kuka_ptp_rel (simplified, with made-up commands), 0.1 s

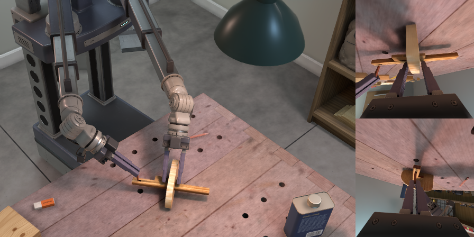R joints 36 146 134 49 -69 -81, 767 -484 85, 70 36 -61, -53 84 -10, 5. L joints -32 211 235 23 -51 -34, 860 -418 62, 37 -59 -71, 84 54 0, 35. Torso joints 603. Camera 1488 -1166 1268, -46 56 -69, 75 66 3

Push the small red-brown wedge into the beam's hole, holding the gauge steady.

R: GRIP(0.0)
L: GRIP(0.0)
